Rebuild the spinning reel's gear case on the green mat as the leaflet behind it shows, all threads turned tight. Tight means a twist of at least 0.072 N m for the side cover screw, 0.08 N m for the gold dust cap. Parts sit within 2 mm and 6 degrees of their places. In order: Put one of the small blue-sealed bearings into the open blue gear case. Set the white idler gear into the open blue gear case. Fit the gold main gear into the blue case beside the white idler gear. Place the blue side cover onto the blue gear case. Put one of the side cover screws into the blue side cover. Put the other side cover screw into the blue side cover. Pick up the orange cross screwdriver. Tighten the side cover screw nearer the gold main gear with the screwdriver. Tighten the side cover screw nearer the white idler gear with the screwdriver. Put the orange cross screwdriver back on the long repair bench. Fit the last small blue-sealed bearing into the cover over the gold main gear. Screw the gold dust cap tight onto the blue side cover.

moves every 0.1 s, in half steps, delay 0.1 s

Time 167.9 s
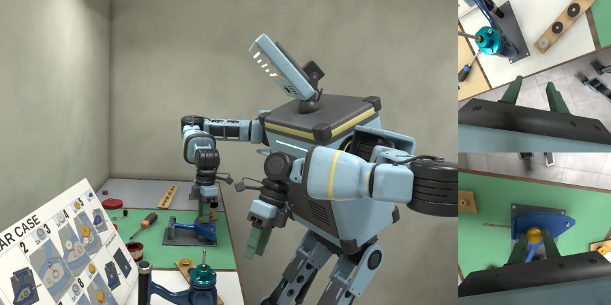C511 R491618539500600500533500405031e471548613 L524597439475596485550526583049e602539404

R502504500502614500500
R502504500500616498500
R502504498500616498500e500510504
R502504498500616498500
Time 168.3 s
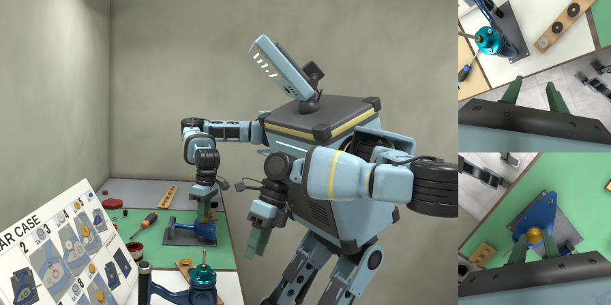C511 R491618539500600500449500414031e471550613 L524597440475596485550526583049e602539404

R502504498500616498500
R500504498500614498500e502510500
R500504498500614498500
R500504498500616498500
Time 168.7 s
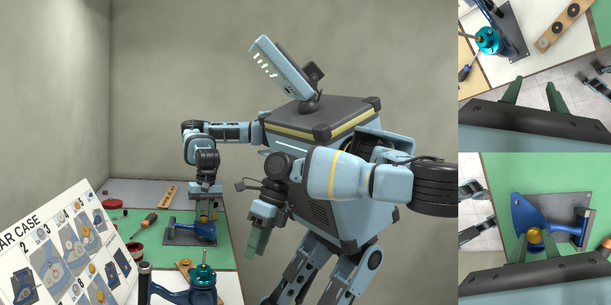C511 R491618539500600500401500484031e471552614 L525597440475596485550526583049e602539404

R500504498500616498500
R498504498500616498500e502510498
R498504498500616498500
R498504498500616500500
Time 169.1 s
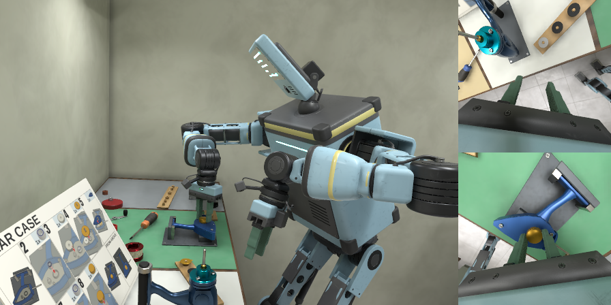C511 R492618539500600500424500565031e472555614 L525597439475596485550526583049e602539404

R498504498500614500500e502512500
R498504500500616500500
R498504500502616500500
R496504500502614498500e502512502
